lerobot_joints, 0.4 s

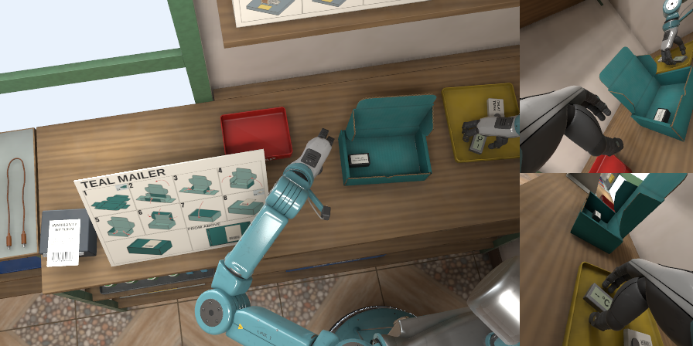R joints 83 53 -83 80 104 -50 -41, 586 -267 823, 0 0 -100, 53 85 0, 51, tips 15 14 124, 21 80 125, 4 80 125. L joints 59 52 -33 117 63 -62 12, 563 194 989, 28 -20 -94, -76 55 -34, 47, tips 15 -16 124, 21 -78 125, 4 -78 125. Torso joints 230. Base. Camera 160 400 2196, 30 -5 -95, -17 -99 0
{"right_j1.pos": 83.1, "right_j2.pos": 52.6, "right_j3.pos": -82.9, "right_j4.pos": 79.7, "right_j5.pos": 103.8, "right_j6.pos": -50.5, "right_j7.pos": -40.7, "right_grip.pos": 53, "right_thumb_x.pos": 14.6, "right_thumb_y.pos": 14.0, "right_thumb_z.pos": 123.8, "right_index_x.pos": 21.3, "right_index_y.pos": 80.0, "right_index_z.pos": 125.0, "right_middle_x.pos": 3.8, "right_middle_y.pos": 79.8, "right_middle_z.pos": 125.0, "left_j1.pos": 58.7, "left_j2.pos": 52.2, "left_j3.pos": -33.4, "left_j4.pos": 116.7, "left_j5.pos": 63.1, "left_j6.pos": -62.4, "left_j7.pos": 12.5, "left_grip.pos": 49, "left_thumb_x.pos": 14.7, "left_thumb_y.pos": -15.8, "left_thumb_z.pos": 124.3, "left_index_x.pos": 21.0, "left_index_y.pos": -77.6, "left_index_z.pos": 125.5, "left_middle_x.pos": 4.2, "left_middle_y.pos": -77.7, "left_middle_z.pos": 125.2, "t1.pos": 230.1, "forward.pos": 0.0, "left.pos": 0.0, "turn_left.pos": 0.0}

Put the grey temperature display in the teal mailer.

{"right_j1.pos": 83.2, "right_j2.pos": 52.6, "right_j3.pos": -82.9, "right_j4.pos": 79.7, "right_j5.pos": 103.7, "right_j6.pos": -50.5, "right_j7.pos": -40.6, "right_grip.pos": 44, "right_thumb_x.pos": 15.8, "right_thumb_y.pos": 21.6, "right_thumb_z.pos": 123.9, "right_index_x.pos": 21.3, "right_index_y.pos": 75.1, "right_index_z.pos": 125.0, "right_middle_x.pos": 3.8, "right_middle_y.pos": 77.6, "right_middle_z.pos": 125.0, "left_j1.pos": 58.7, "left_j2.pos": 52.2, "left_j3.pos": -33.4, "left_j4.pos": 116.7, "left_j5.pos": 63.1, "left_j6.pos": -62.4, "left_j7.pos": 12.5, "left_grip.pos": 49, "left_thumb_x.pos": 14.8, "left_thumb_y.pos": -16.3, "left_thumb_z.pos": 124.3, "left_index_x.pos": 21.0, "left_index_y.pos": -77.3, "left_index_z.pos": 125.5, "left_middle_x.pos": 4.2, "left_middle_y.pos": -78.1, "left_middle_z.pos": 125.2, "t1.pos": 230.1, "forward.pos": -0.1, "left.pos": 0.0, "turn_left.pos": 0.0}
